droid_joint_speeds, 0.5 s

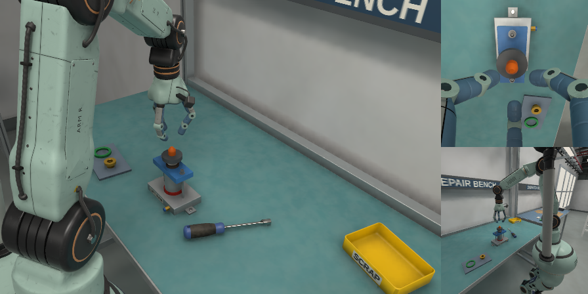R joints -30 3 113 -5 58 -115, 337 192 1078, -1 -1 -100, -84 54 0, 39, tips 0 -27 146, 24 14 146, -24 14 146. Torso joints 278. Base. Camera -145 -513 1591, 57 61 -55, 74 -67 3

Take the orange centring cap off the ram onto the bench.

[0.02, 0.15, 0.11, 0.01, -0.26, -0.03, 0.73, 0.000, -0.006, 0.004, 0.010, 0.005, 0.004, -0.010, 0.005, 0.004, 0.000, 0.000, 0.000, 0.000]
